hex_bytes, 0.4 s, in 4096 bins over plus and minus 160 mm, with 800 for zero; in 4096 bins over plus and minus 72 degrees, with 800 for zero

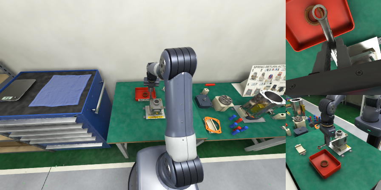R 63 619 573, -1 100 8, 100 1 -6, 13. Base. Head -3 50. Camera 753, 0 77 64, 100 0 0

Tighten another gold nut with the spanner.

8038727FF7F37F788BFFF800800800800800
